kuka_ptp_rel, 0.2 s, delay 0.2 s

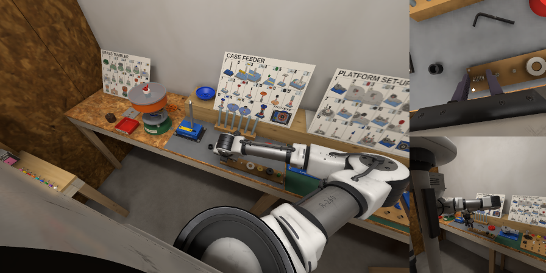R joints 49 93 -114 130 52 -69 92, 661 76 35, 38 -1 -92, -2 -100 0, 37. Torso joints 671. Base. Camera 241 29 676, 60 24 -77, 37 -93 0

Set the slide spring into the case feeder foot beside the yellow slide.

GRIP(33.6)
